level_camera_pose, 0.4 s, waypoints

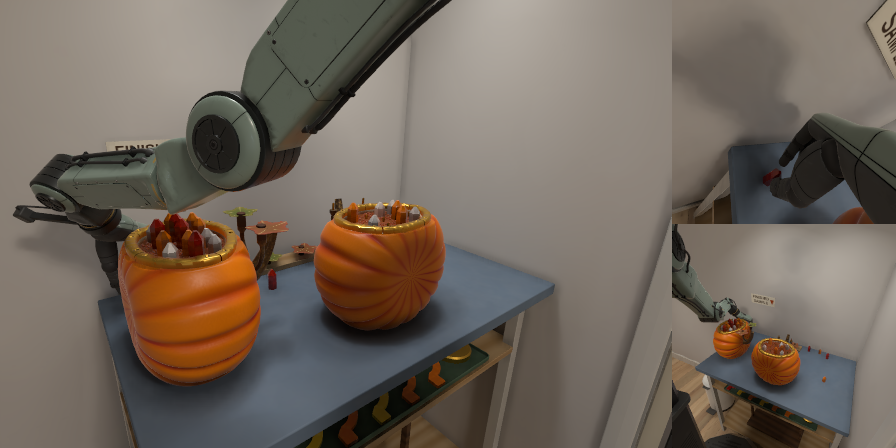R -406 358 682, 1 100 0, 11 0 99, 10, tips 19 35 149, 21 77 150, 8 52 90, -13 48 80. Base. Camera 414, 1 31 95, 100 -2 0
R399590420501600500511500599010t500500500i500500500m500500500r500500500 B500500500

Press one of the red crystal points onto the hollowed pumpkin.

R399594420500600500511500599012t500498500i499502500r500500499
